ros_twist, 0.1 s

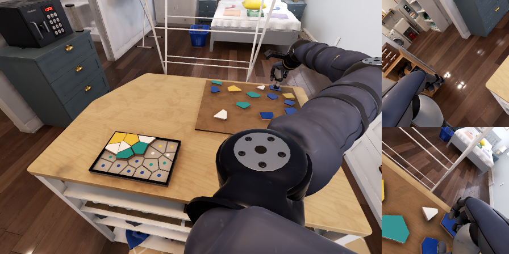R 110 -891 61, 0 1 -100, 36 -93 -1, 29, tips 16 17 107, 16 77 108, 6 44 74, -10 40 66, -22 39 59. L 610 -8 232, 1 0 -100, -100 0 -1, 96, tips 15 12 123, 21 -106 124, 4 -106 125, -13 -107 122, -28 -104 102. Base. Head -61 44. Camera 89 -72 496, 35 -63 -70, -88 -48 0

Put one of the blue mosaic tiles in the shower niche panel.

right_twist: {linear: {x: -0.079, y: -0.140, z: -0.011}, angular: {x: -0.02, y: -0.02, z: -0.39}}
right_gripper: {position: 0.028}
right_thumb: {thumb_x: 0.000, thumb_y: 0.000, thumb_z: 0.000}
right_index: {index_x: 0.000, index_y: 0.000, index_z: 0.000}
right_middle: {middle_x: 0.000, middle_y: 0.000, middle_z: 0.000}
right_ring: {ring_x: 0.000, ring_y: 0.000, ring_z: 0.000}
right_little: {little_x: 0.000, little_y: 0.000, little_z: 0.000}
left_twist: {linear: {x: 0.000, y: 0.000, z: 0.000}, angular: {x: 0.00, y: 0.00, z: 0.00}}
left_gripper: {position: 0.096}
left_thumb: {thumb_x: 0.000, thumb_y: 0.000, thumb_z: 0.000}
left_index: {index_x: 0.000, index_y: 0.000, index_z: 0.000}
left_middle: {middle_x: 0.000, middle_y: 0.000, middle_z: 0.000}
left_ring: {ring_x: 0.000, ring_y: 0.000, ring_z: 0.000}
left_little: {little_x: 0.000, little_y: 0.000, little_z: 0.000}
cmd_vel: {linear: {x: 0.000, y: 0.000}, angular: {z: 0.00}}
head: {pan: 0.00, tilt: 0.00}
